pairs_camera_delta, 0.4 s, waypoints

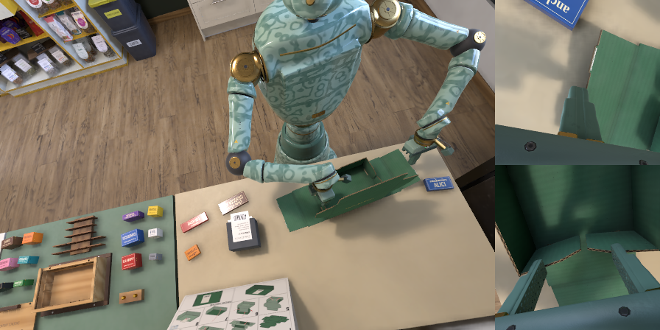R 284 114 977, 18 39 90, 34 84 -43, 77. L 663 -15 992, 17 63 76, -94 34 -7, 0. Base. Camera 1061, -19 -39 -90

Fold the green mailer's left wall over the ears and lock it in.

R: position x=+1 y=+5 z=+9 rotation rx=+0.2 ry=+0.0 rz=+0.2 grip=+1 | L: position x=-12 y=+5 z=-9 rotation rx=-3.7 ry=-10.1 rz=+5.2 grip=+1 | base forward=+0 left=+0 turn_left=+0.0
